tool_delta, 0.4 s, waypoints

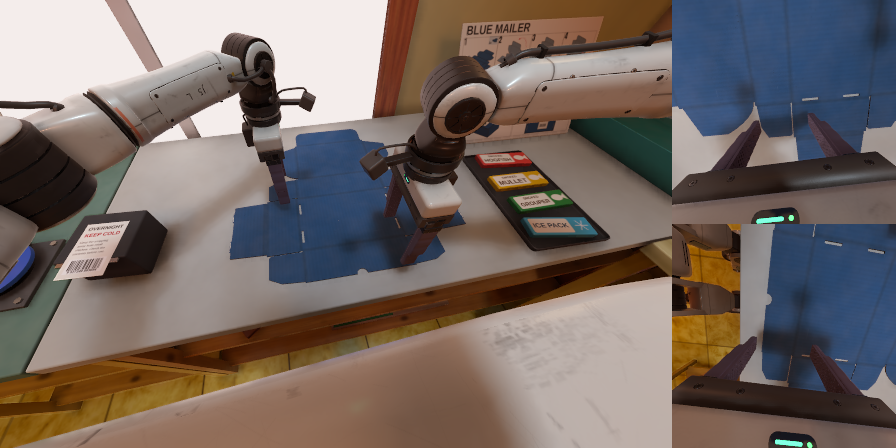R 124 371 246, 0 100 2, -17 -2 99, 100. L -133 390 404, 1 100 -2, 23 -2 -97, 88. Base. Head -14 54. Camera 429, 0 81 59, 100 0 0

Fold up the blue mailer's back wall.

R505500512500500500500 L500500499 B500500501 E499500
